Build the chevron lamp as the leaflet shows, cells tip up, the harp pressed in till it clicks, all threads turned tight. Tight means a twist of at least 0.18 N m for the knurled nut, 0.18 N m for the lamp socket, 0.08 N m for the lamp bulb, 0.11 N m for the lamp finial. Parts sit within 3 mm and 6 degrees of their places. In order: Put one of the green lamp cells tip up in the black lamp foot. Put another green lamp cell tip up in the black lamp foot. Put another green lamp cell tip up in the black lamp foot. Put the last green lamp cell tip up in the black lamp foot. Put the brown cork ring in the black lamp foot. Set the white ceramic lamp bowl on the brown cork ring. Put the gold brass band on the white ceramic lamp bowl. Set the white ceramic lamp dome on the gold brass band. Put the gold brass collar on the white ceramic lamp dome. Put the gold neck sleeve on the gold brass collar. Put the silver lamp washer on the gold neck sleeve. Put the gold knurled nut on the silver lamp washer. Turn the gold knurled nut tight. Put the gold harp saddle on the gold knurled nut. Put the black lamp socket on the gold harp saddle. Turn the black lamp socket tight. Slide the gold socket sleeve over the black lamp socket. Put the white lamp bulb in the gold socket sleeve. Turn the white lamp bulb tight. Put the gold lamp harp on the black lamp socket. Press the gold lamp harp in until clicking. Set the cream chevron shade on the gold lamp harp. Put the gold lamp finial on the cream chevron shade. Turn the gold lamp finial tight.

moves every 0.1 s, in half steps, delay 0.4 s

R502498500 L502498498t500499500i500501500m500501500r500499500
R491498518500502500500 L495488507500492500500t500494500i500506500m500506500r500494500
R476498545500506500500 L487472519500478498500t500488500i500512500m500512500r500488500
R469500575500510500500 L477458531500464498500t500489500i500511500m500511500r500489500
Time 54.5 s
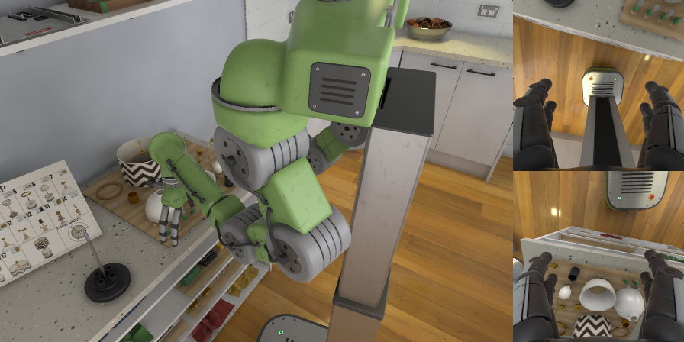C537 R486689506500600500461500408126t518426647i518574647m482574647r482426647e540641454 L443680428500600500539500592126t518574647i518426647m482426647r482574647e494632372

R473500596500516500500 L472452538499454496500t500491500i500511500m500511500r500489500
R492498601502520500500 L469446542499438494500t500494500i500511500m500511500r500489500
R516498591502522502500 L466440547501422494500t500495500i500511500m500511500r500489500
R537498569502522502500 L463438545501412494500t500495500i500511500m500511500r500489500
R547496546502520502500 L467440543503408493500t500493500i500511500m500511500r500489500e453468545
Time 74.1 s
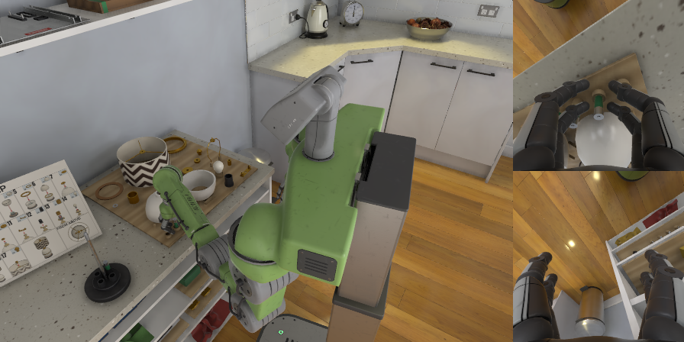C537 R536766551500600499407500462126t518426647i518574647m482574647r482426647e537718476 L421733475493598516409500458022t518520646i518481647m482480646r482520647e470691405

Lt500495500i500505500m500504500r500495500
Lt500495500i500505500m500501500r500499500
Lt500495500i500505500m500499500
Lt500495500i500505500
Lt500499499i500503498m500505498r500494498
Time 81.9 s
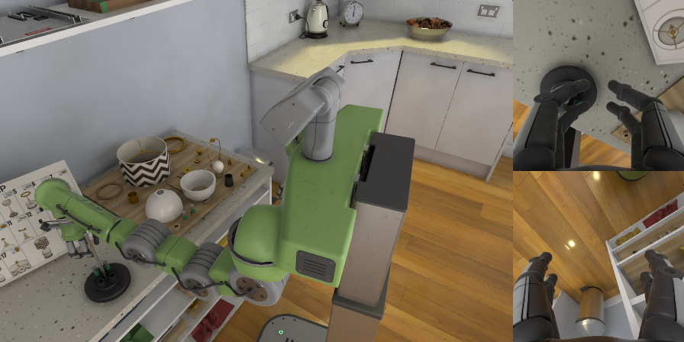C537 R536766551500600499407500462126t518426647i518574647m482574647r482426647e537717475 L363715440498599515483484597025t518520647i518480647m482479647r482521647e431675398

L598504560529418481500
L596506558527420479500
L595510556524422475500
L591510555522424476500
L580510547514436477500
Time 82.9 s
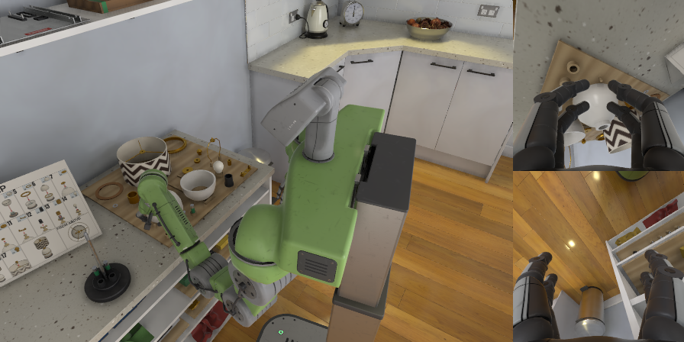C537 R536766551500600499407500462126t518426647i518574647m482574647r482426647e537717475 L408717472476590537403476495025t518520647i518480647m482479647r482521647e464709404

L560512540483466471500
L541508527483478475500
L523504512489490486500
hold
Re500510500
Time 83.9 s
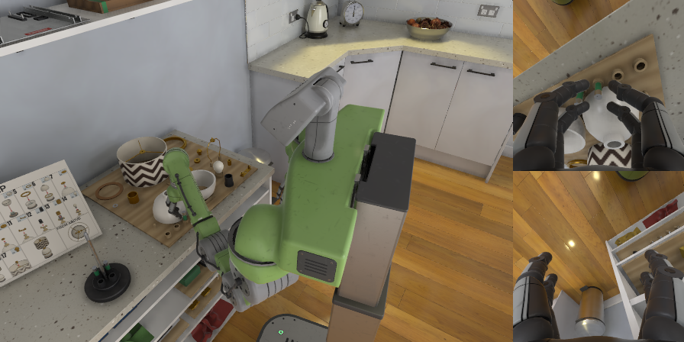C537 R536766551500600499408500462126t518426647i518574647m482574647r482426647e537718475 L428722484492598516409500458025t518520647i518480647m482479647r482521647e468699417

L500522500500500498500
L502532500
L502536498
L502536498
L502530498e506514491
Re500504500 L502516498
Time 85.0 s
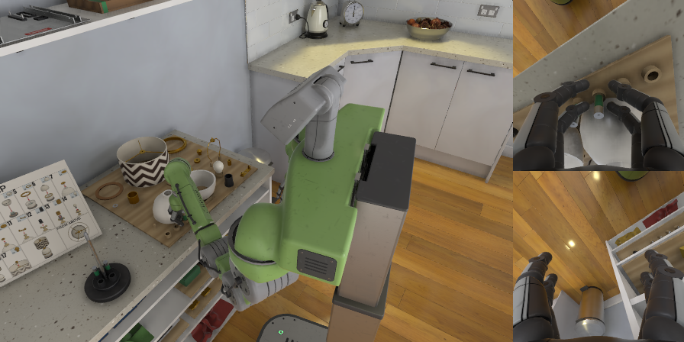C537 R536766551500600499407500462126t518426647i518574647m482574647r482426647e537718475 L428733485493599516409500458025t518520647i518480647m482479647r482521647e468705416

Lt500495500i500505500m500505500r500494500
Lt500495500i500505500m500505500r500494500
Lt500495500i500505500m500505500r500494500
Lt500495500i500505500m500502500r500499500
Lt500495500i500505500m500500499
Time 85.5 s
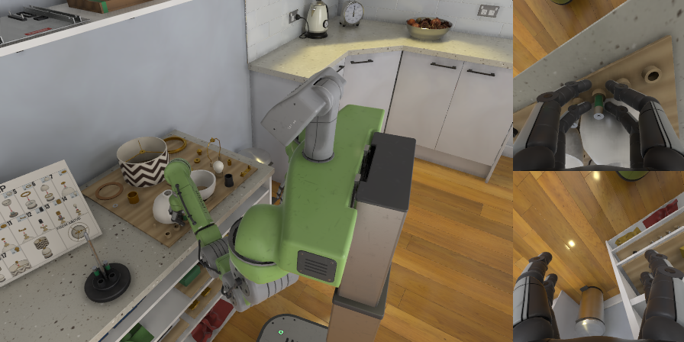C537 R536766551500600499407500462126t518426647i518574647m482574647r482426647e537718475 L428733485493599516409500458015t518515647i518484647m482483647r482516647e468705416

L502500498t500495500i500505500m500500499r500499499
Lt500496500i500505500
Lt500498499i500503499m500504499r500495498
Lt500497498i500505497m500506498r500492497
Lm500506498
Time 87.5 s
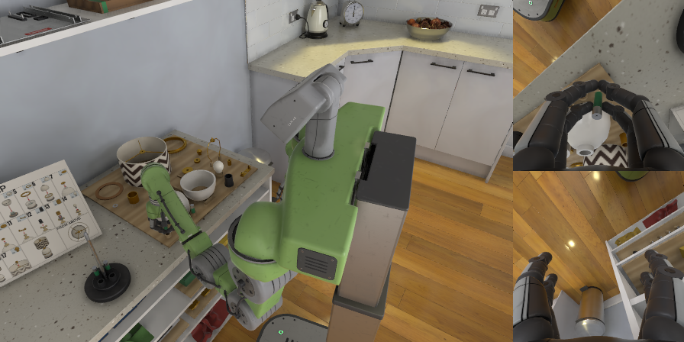C537 R536766551500600499407500462126t518426647i518574647m482574647r482426647e537718476 L412719457489598516403494475000t518505646i518493646m482486646r482512647e465697398

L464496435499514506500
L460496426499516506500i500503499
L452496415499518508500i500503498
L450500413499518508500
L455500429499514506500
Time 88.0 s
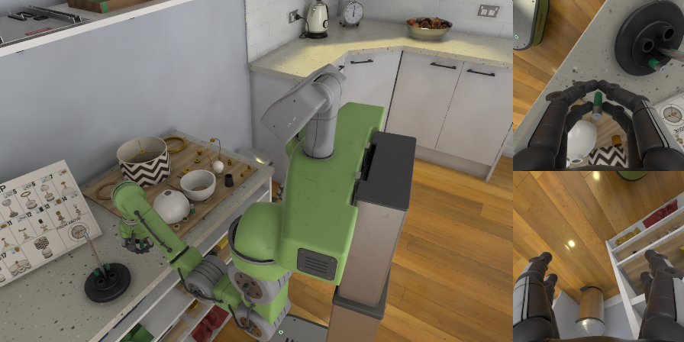C537 R536766551500600499407500462126t518426647i518574647m482574647r482426647e537718476 L399716435486598516401487493000t518506646i518493646m482486646r482512647e463696388

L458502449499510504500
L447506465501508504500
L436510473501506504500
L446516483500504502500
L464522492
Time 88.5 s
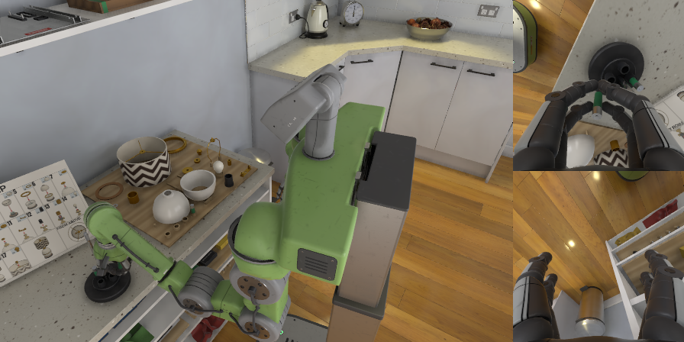C537 R536766551500600499407500462126t518426647i518574647m482574647r482426647e537718476 L387716416483597519402481507000t518505646i518492646m482486646r482512647e458695380

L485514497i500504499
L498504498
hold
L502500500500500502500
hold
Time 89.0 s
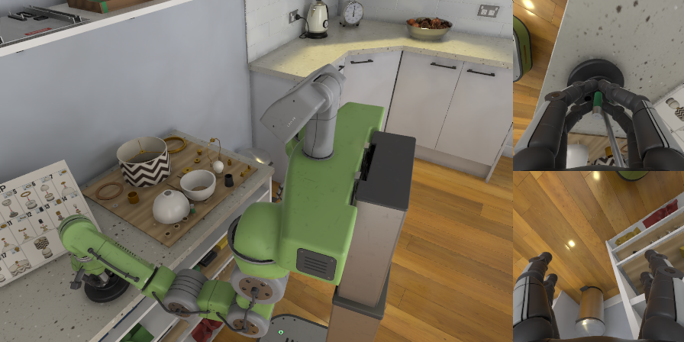C537 R536766551500600499407500462126t518426647i518574647m482574647r482426647e537718476 L374720411483597520403481511000t518505646i518492646m482486646r482512647e450696380

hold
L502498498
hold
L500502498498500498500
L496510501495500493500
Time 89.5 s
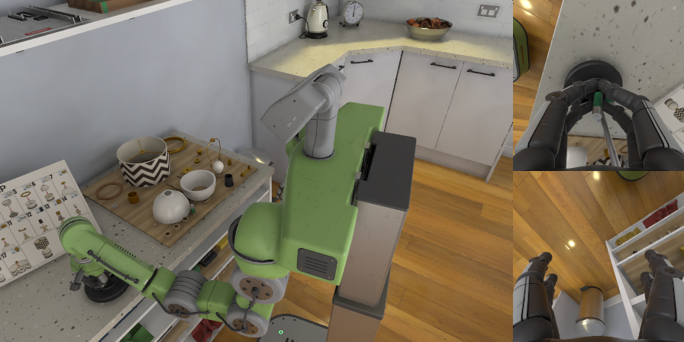C537 R536766551500600499407500462126t518426647i518574647m482574647r482426647e537718476 L374720411482596520403479511000t518505646i518493646m482486646r482512647e451696379

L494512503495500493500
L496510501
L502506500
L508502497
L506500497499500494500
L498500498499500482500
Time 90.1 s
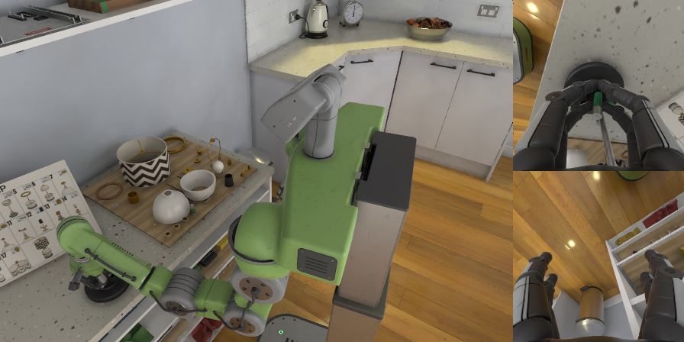C537 R536766551500600499407500462126t518426647i518574647m482574647r482426647e537718476 L373722411485598517402483512000t518505646i518493646m482486646r482512647e449695381

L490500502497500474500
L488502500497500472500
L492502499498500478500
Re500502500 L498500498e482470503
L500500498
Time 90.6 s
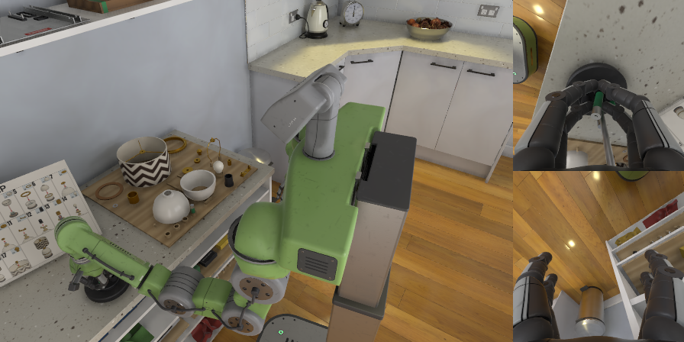C537 R536766551500600499407500462126t518426647i518574647m482574647r482426647e537718476 L373723411493599516401491512000t518506646i518493646m482486646r482512647e444690381

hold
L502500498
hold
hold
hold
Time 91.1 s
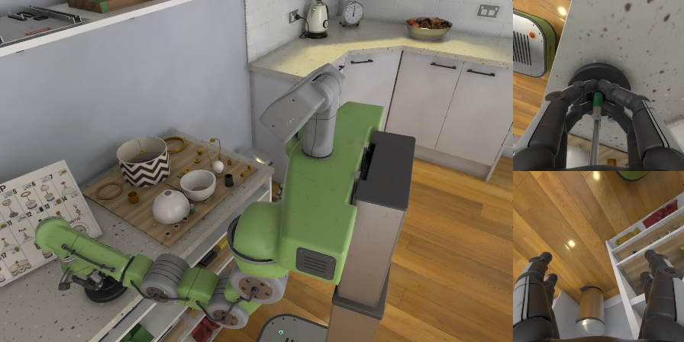C537 R536766551500600499407500462126t518426647i518574647m482574647r482426647e537718476 L372724412506599514401504512000t518506646i518493646m482486646r482512647e440683382

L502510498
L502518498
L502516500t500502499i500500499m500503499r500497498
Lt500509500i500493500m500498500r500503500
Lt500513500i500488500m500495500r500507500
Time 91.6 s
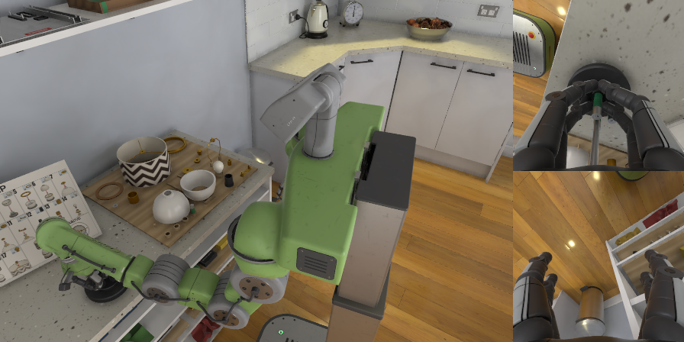C537 R536766551500600499407500462126t518426647i518574647m482574647r482426647e537718476 L372724411506599515401504512000t518506646i518493646m482486646r482512647e440684382

L502498498t500511501i500489501m500494500r500508500
hold
Lm500498500r500502500
Lt500501500
Li500499500
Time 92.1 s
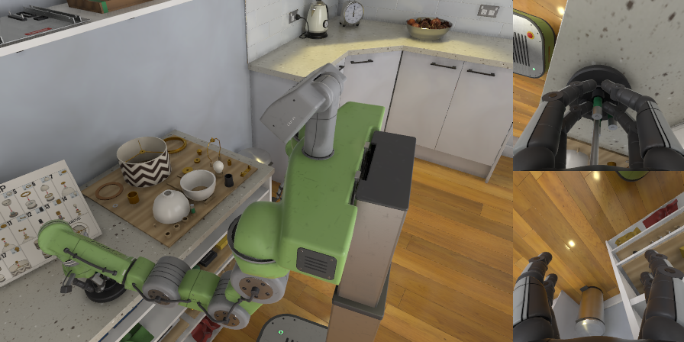C537 R536766551500600499407500462126t518426647i518574647m482574647r482426647e537718476 L372727412506599515401504512015t518516646i518485646m482483646r482516647e440685382

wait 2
L500472490
L503448483
L517444479500498500500
L537460481
L557474490500496500500
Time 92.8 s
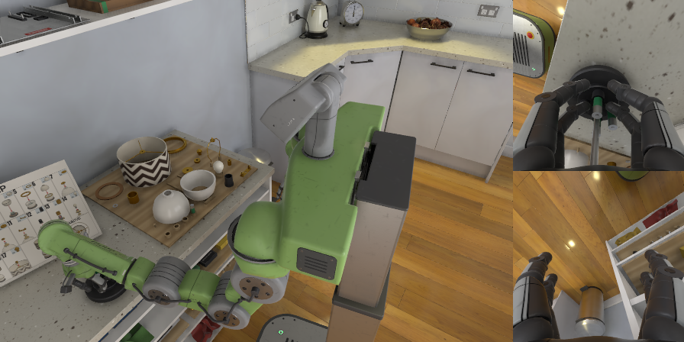C537 R536766551500600499407500462126t518426647i518574647m482574647r482426647e537718476 L372725411506599515401504512024t518520647i518480647m482480647r482520647e440684382

L571488501500492498500t500501500i500499500m500499500r500501500
L581500520500486498500
Re500502500 L584506538500482498500e572506503
L569510545500484498500
L553510547500484498500
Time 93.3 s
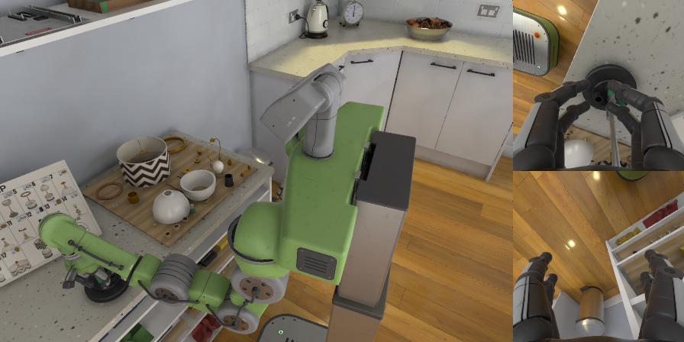C537 R536766551500600499407500462126t518426647i518574647m482574647r482426647e537718476 L382716408504599515400503508024t518520647i518480647m482480647r482520647e449681379

L548508564500476500500
L554502586500468500500
L562498605502462500500
L563496613502458500500
L555496602500460502500
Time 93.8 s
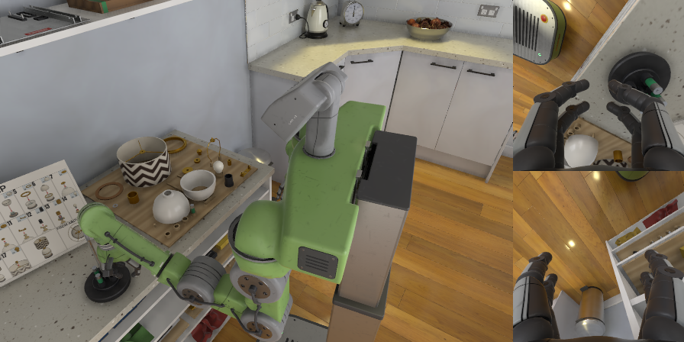C537 R536766551500600499407500462126t518426647i518574647m482574647r482426647e537719476 L399718421501599515400503491026t518521647i518479647m482479647r482521647e463686382

L546496585502466502500
L536498567502472502500
L533500561502476500500
L540502576502470500500
L550506599502464502500
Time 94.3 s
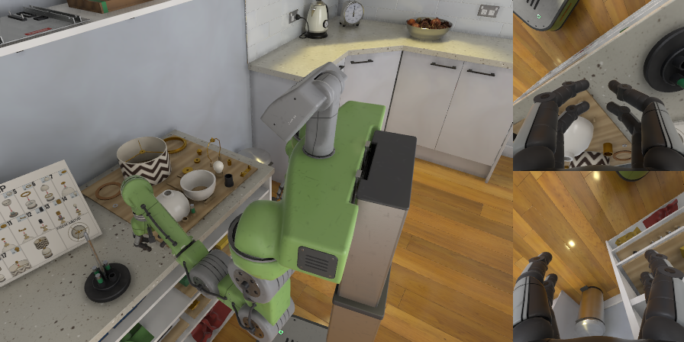C537 R536766551500600499407500462126t518426647i518574647m482574647r482426647e537719476 L413717447494599515410501457026t518521647i518479647m482479647r482521647e467692393

L557508616500460502500
L560512619500462502500
L557512612502468502500
L550512597503474504500
L539510572502482502500
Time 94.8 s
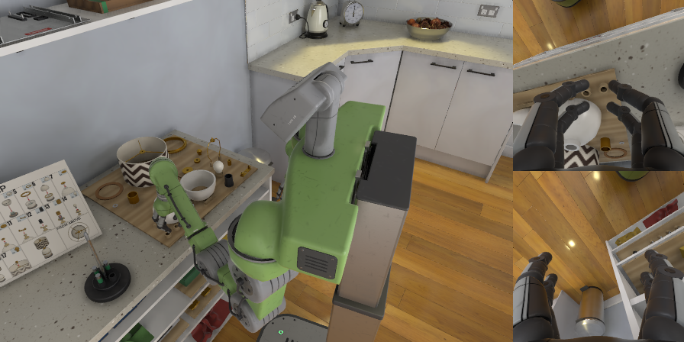C537 R536766551500600499407500462126t518426647i518574647m482574647r482426647e537719476 L424719471490599512426501433026t518521647i518479647m482479647r482521647e469695408

L527506550502490502500
L512502524
L505500505
L499500496502500500500
hold
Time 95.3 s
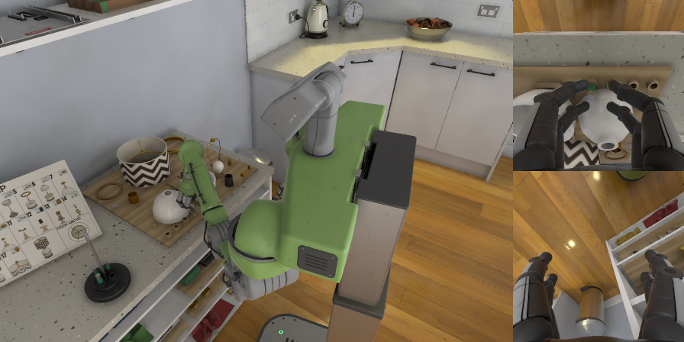C537 R536766551500600499407500462126t518426647i518574647m482574647r482426647e537719476 L435722494486599509442499419026t518521647i518479647m482479647r482521647e473693425

hold
L502510498
L502522498
L502532498
L500534498
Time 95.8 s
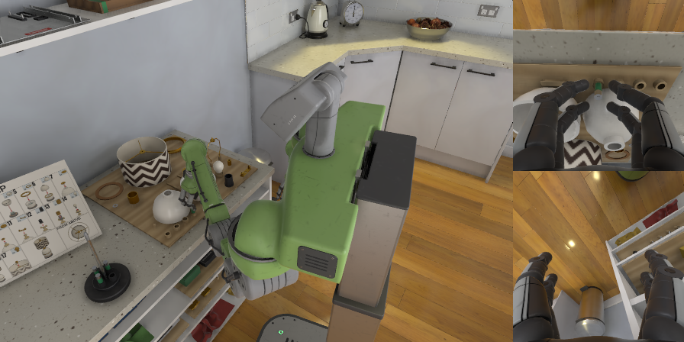C537 R536766551500600499407500462126t518426647i518574647m482574647r482426647e537719476 L436722495486599510442500418026t518521647i518479647m482479647r482521647e473694425

L499534496
L499528496
L502518498
hold
hold
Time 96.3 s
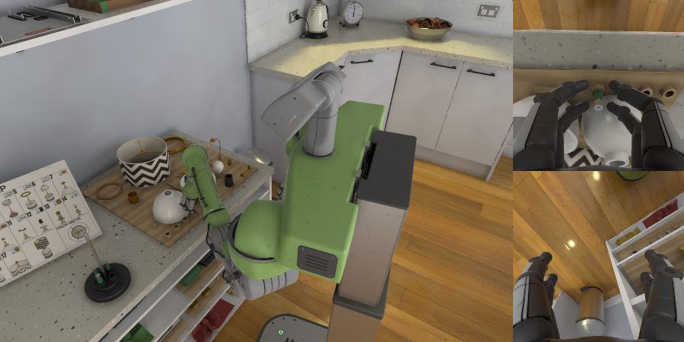C537 R536766551500600499407500462126t518426647i518574647m482574647r482426647e537719476 L436730495486599509442500418026t518521647i518479647m482479647r482521647e473698424

Lt500497500i500503500m500503500r500497500
Lt500495500i500505500m500505500r500495500
Lt500495500i500505500m500505500r500495500
Lt500495500i500505500m500505500r500495500
Lt500495500i500505500m500505500r500495500
Lt500495500i500505500m500505500r500495500
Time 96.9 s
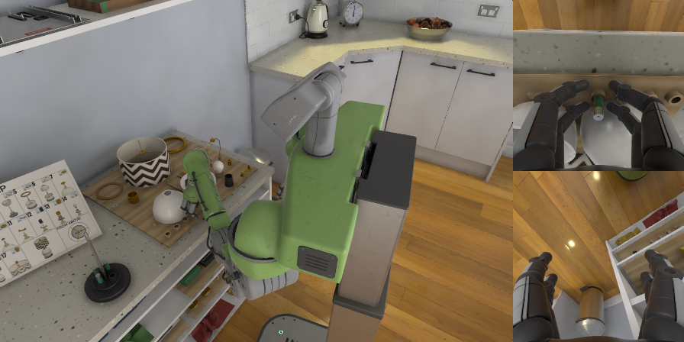C537 R536766551500600499407500462126t518426647i518574647m482574647r482426647e537719476 L436733495486599510442500418023t518519647i518480647m482480647r482519647e474700423

Lt500495500i500505500m500505500r500498500
Lt500495500i500505500m500500499r500500499
Lt500495500i500505500m500500499r500500499
Lt500495500i500505500
Lt500499499i500503499m500504499r500496499
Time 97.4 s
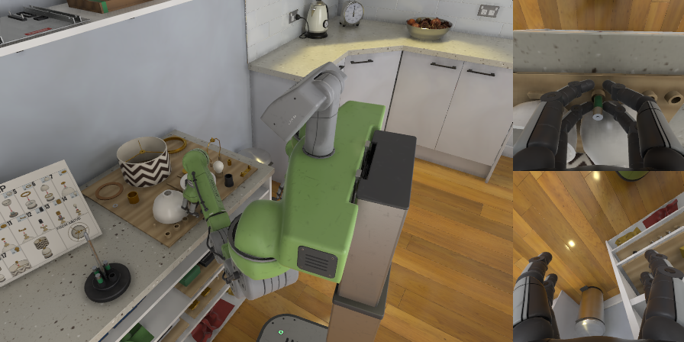C537 R536766551500600499407500462126t518426647i518574647m482574647r482426647e537719476 L436733495486599510442500418007t518511647i518488647m482486647r482514647e474700423

Lt500498498i500504497m500507498r500494498
Lt500497498i500506497m500508498r500492498
Li500505498r500493498
hold
L501494496
L499476494
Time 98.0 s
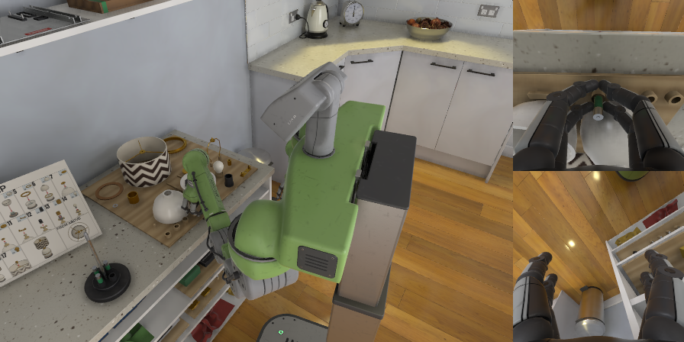C537 R536766551500600499407500462126t518426647i518574647m482574647r482426647e537719476 L436733495486599510442500418000t518506646i518493646m482487647r482513647e474700423

L494458487500498500500
L475454464500494500500
L456462437496492503500
L442466413494488503500
L434468402492482503500
L429470397491478504500
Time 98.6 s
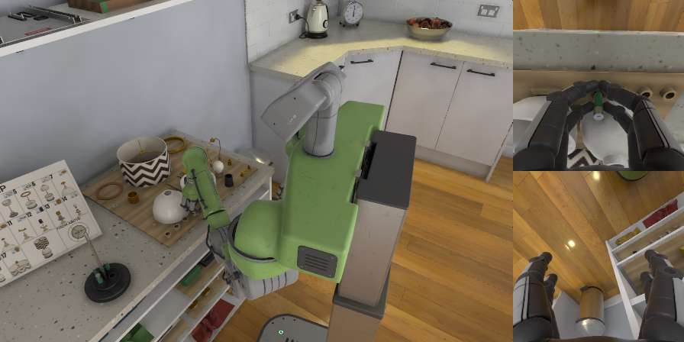C537 R536766551500600499407500462126t518426647i518574647m482574647r482426647e537719476 L435727493486599510443500418000t518506646i518493646m482487647r482513647e472697423

L429474397489478504500
L431480401489478504500
L437486410491478504500
L450490428492482503500i500504498
L461494442492486501500
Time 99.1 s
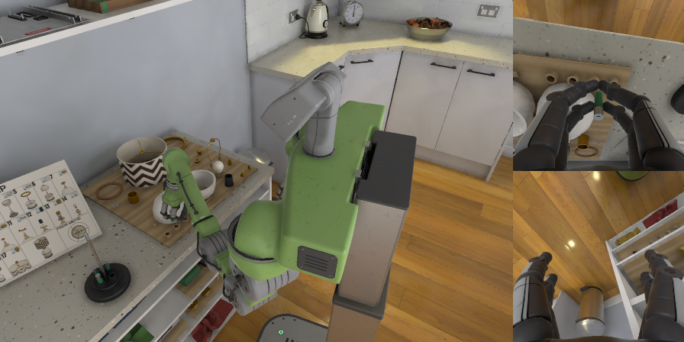C537 R536766551500600499407500462126t518426647i518574647m482574647r482426647e537719476 L418719470482598503455494411000t518506646i518493646m482487647r482513647e467693411

L461496442492488501500
L455496433492486503500
L444500417492482503500
L434502404492480501500t500498499
L434506406492484501500
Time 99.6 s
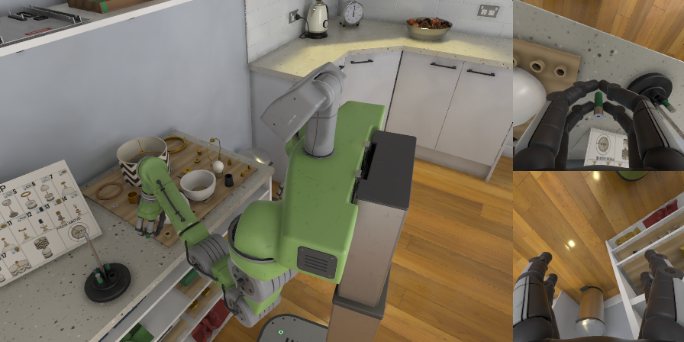C537 R536766551500600499407500462126t518426647i518574647m482574647r482426647e537719476 L404716450480598493470487405000t518506646i518493646m482487647r482513647e463689404

L443508419494488501500
L463514444496492501500
L480518467
L493514485498498502500
Li500503499
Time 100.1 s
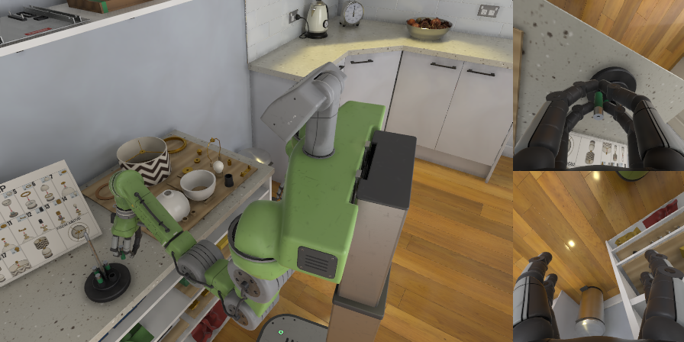C537 R536766551500600499407500462126t518426647i518574647m482574647r482426647e537719476 L389717428481597484485481403000t518506646i518493646m482487647r482513647e456690396

L502500498
hold
L500500498
L499506496
L499512494502500498500
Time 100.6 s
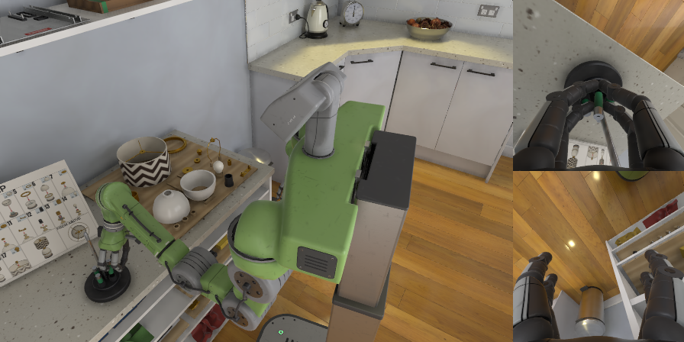C537 R536766551500600499407500462126t518426647i518574647m482574647r482426647e537719476 L384720422481596482488479403000t518506646i518493646m482487647r482513647e455692395

L499514494
L499510496e500500498
Re500498500 L502504500i500504498e504494499
L503502504502500500500e500496500
L502502500512500498500e500504490
